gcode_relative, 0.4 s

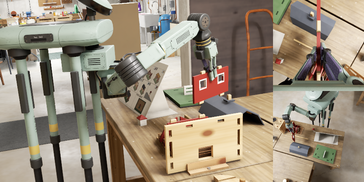R 659 -35 263, 21 24 -95, 75 -66 0, 8. Base. Camera 524 -1534 614, -12 96 -26, 99 11 -7

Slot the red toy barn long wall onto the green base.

G91 G1 X22.2 Y92.4 Z-6.4 A0.0 B0.0 C8.4 S0.2
